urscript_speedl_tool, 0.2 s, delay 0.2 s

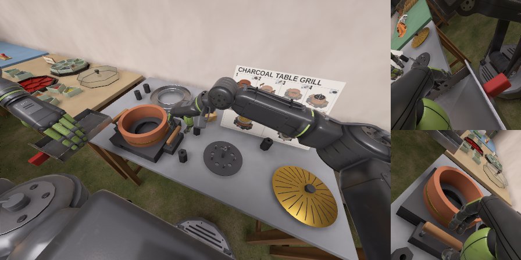R -55 364 331, -14 99 6, -90 -15 40, 30, tips 15 24 124, 23 69 125, 6 69 125, -10 40 66, -22 39 59. L -419 337 253, 3 100 0, -92 3 39, 96, tips 15 21 120, 21 -114 121, 5 -111 124, -12 -110 120, -28 -100 104. Base. Head 23 48. Camera 515, 1 75 66, 100 -1 0

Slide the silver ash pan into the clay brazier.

speedl(in_tool([0.005, 0.001, -0.001, 0.00, 0.00, 0.00]), a=5) # right
rq_move(174) # right
set_thumb([0.000, 0.000, 0.000]) # right
set_index([0.000, 0.000, 0.000]) # right
set_middle([0.000, 0.000, 0.000]) # right
set_ring([0.000, 0.000, 0.000]) # right
set_little([0.000, 0.000, 0.000]) # right
speedl(in_tool([0.005, 0.001, 0.000, 0.00, 0.00, 0.00]), a=5) # left
rq_move(0) # left
set_thumb([0.000, 0.000, 0.000]) # left
set_index([0.000, 0.000, 0.000]) # left
set_middle([0.000, 0.000, 0.000]) # left
set_ring([0.000, 0.000, 0.000]) # left
set_little([0.000, 0.000, 0.000]) # left
set_base([-0.081, -0.206, 0.00])
set_head([0.00, 0.00])
